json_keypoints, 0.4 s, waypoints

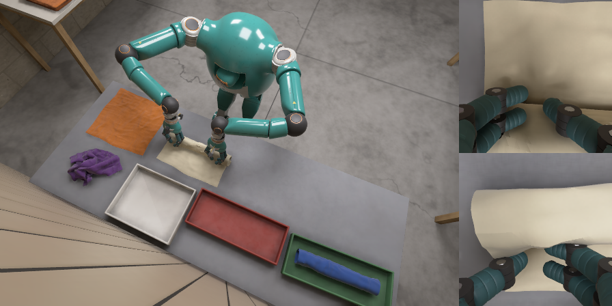R 531 -136 46, 26 0 -97, 0 100 0, 14, tips 0 -16 146, 12 16 147, -12 14 146. L 531 93 47, 26 -1 -97, -2 -100 0, 14, tips 0 16 145, 12 -15 147, -12 -16 147. Base. Camera 929 320 1116, -39 -15 -91, -40 91 2
{"right": {"points": [499.2, -135.9, 161.9, 530.6, -152.5, 46.0, 530.7, -118.7, 46.1], "thumb": [0.0, -15.9, 145.7], "index": [11.5, 15.9, 146.6], "middle": [-11.5, 14.1, 146.4]}, "left": {"points": [500.3, 93.8, 162.6, 530.8, 76.1, 46.7, 531.3, 109.8, 46.6], "thumb": [0.0, 15.5, 145.4], "index": [11.5, -14.8, 146.7], "middle": [-11.5, -15.6, 146.6]}, "base": [0.0, 0.0, 0.000]}

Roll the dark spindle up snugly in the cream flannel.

{"right": {"points": [501.4, -134.6, 158.0, 532.4, -151.4, 42.1, 532.5, -118.3, 42.1], "thumb": [0.0, -16.0, 145.3], "index": [11.5, 15.3, 147.1], "middle": [-11.5, 14.1, 146.5]}, "left": {"points": [502.9, 92.8, 160.6, 533.4, 74.6, 44.7, 534.0, 109.2, 44.6], "thumb": [0.0, 15.7, 145.5], "index": [11.5, -14.4, 146.9], "middle": [-11.5, -15.1, 146.7]}, "base": [-0.2, -0.3, 0.000]}
